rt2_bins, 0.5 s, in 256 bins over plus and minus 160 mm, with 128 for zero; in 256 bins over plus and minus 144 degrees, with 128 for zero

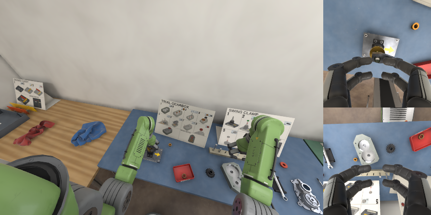R 485 -307 230, 0 0 -100, 0 100 0, 22, tips 18 -19 131, 18 19 130, -18 19 130, -18 -19 131. L 465 192 124, 1 0 -100, 14 -99 0, 21, tips 18 19 130, 18 -18 130, -18 -18 130, -18 17 130. Base. Camera 114 20 838, 72 18 -67, 24 -97 0

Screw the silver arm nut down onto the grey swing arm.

0 128 128 128 128 128 128 211 128 128 128 128 128 128 128 128 128 128 128 128 139 118 128 128 128 183 214 128 128 128 128 128 128 128 128 128 128 128 128 128 128 128
